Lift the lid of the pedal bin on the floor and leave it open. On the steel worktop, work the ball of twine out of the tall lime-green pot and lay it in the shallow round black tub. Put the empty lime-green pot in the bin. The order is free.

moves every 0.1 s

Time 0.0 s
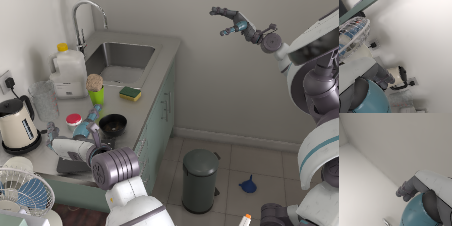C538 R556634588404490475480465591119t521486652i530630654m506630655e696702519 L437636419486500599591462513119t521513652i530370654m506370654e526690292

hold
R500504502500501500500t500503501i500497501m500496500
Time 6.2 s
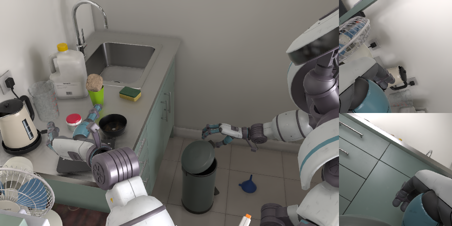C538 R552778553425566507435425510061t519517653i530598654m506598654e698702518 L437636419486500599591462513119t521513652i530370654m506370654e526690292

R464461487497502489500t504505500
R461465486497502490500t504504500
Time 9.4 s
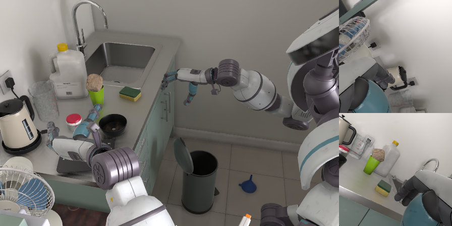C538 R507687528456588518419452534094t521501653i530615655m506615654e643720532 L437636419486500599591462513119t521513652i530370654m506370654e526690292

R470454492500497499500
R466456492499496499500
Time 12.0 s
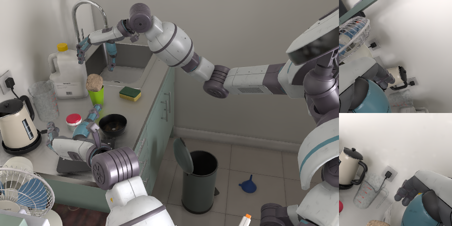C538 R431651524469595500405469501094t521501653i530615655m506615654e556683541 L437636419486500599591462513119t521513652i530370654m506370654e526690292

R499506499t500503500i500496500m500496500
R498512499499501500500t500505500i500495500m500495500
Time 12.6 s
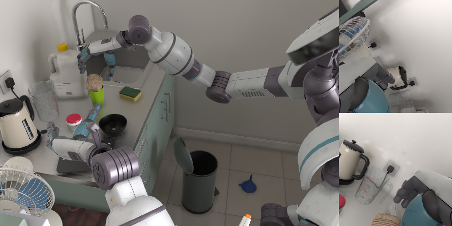C538 R429662523468595501405468504082t522506653i530609655m506609654e558688539 L437636419486500599591462513119t521513652i530370654m506370654e526690292

R494520499t500501500i500499500m500499500
R495519499t500502500i500498500
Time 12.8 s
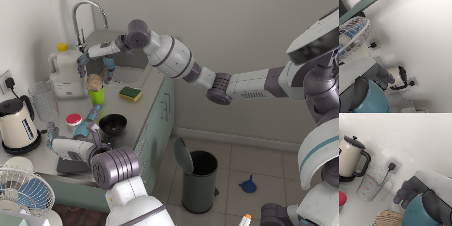C538 R428666523469595501405469505077t521509653i530606655m506607654e559690538 L437636419486500599591462513119t521513652i530370654m506370654e526690292

R495516500i500501500
R496512501i500501500
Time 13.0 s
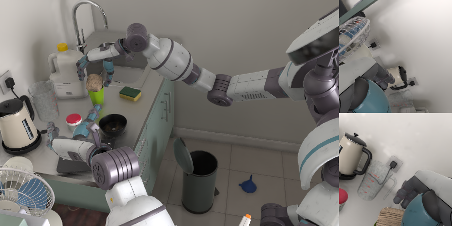C538 R426669523469595501405469504078t522509653i530606655m506608654e560692537 L437636419486500599591462513119t521513652i530370654m506370654e526690292

R498507500
hold
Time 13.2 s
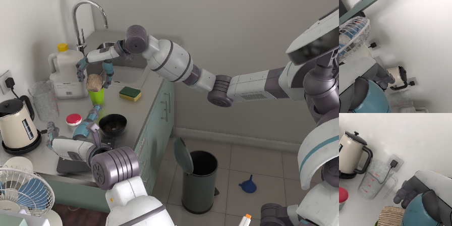C538 R426670523468595501405468504078t522509653i530607655m506608654e560692537 L437636419486500599591462513119t521513652i530370654m506370654e526690292

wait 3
Rt500501500i500498500m500498500
Rt500504500i500495500m500495500
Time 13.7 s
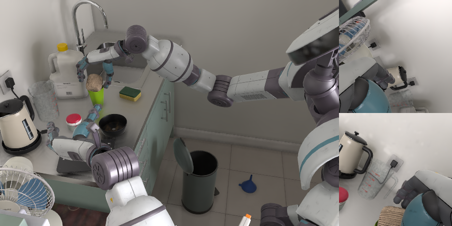C538 R426670523468595501405468504077t522509653i530606655m506607654e560692537 L437636419486500599591462513119t521513652i530370654m506370654e526690292

Ri500495500
Rt500504500i500495500m500495500
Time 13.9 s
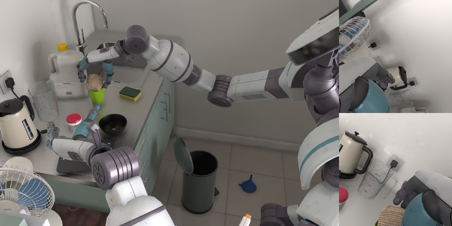C538 R426670523468595501405468504071t522512653i530603655m506603654e560692537 L437636419486500599591462513119t521513652i530370654m506370654e526690292

Rt500504500i500495500m500495500
Rt500504500i500495500m500495500
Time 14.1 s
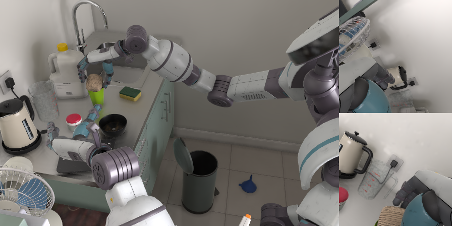C538 R426670523468595501405468504065t522514653i530600655m506600654e560692537 L437636419486500599591462513119t521513652i530370654m506370654e526690292

Rt500504500i500495500m500495500
Rt500504500i500495500m500495500
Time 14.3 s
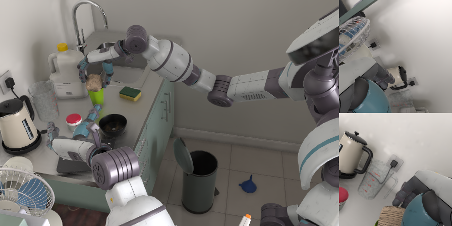C538 R426670523468595501405468504061t522516653i530597655m506597654e560692537 L437636419486500599591462513119t521513652i530370654m506370654e526690292

Rt500504500i500495500m500495500
Rt500499500i500495500m499500500
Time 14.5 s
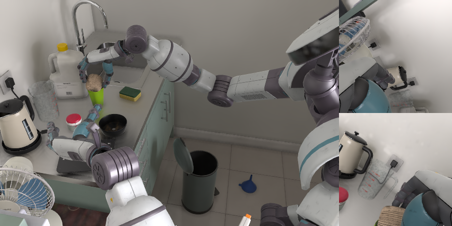C538 R426670523468595501405468504058t522516653i530594655m506596655e560692537 L437636419486500599591462513119t521513652i530370654m506370654e526690292

Ri500495500m500501500
Rt500504500i500499500m500499500
Rt500510499i500497499m500496499
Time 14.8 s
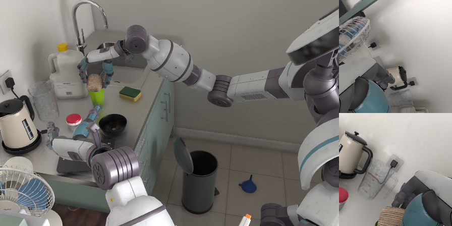C538 R426670523468595501405468504059t522515653i530592655m506596655e560692537 L437636419486500599591462513119t521513652i530370654m506370654e526690292

Rt500515499i500495499m500495499
R500499500i500493499
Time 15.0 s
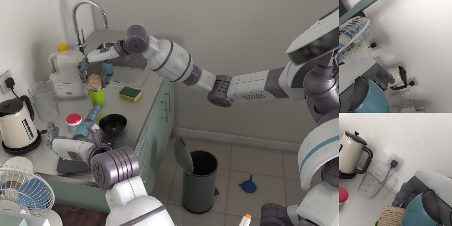C538 R426670523468595501405468504057t522517653i530593654m506596654e560692537 L437636419486500599591462513119t521513652i530370654m506370654e526690292

R500494500i500492499m500494499
R500487500
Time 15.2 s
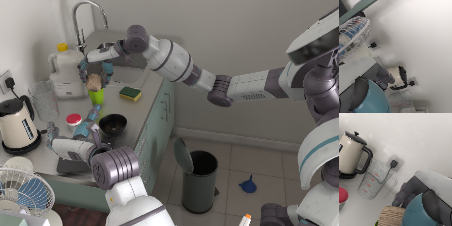C538 R426670523468595501405468504056t522518654i530593654m506595654e560692537 L437636419486500599591462513119t521513652i530370654m506370654e526690292

R500478499
R502472495500501500500
